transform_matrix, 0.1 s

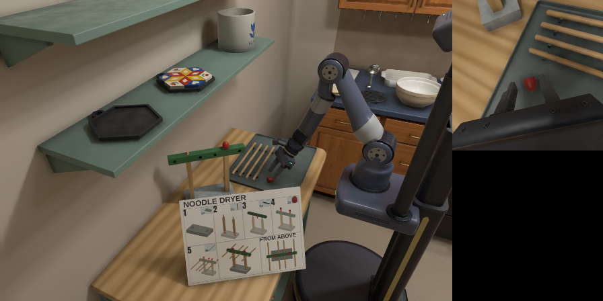R 470 56 910, 44 36 -82, 62 -78 -1, 43. Base. Camera 142 1182 1865, 37 -73 -58, -90 -44 -2
matrix: 0.646 0.620 0.445 0.470 0.507 -0.784 0.358 0.056 0.571 -0.006 -0.821 0.910; gripper: 0.043
base: 0.000 0.000 0.000

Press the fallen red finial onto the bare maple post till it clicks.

matrix: 0.653 0.611 0.448 0.473 0.499 -0.792 0.352 0.056 0.570 -0.006 -0.822 0.887
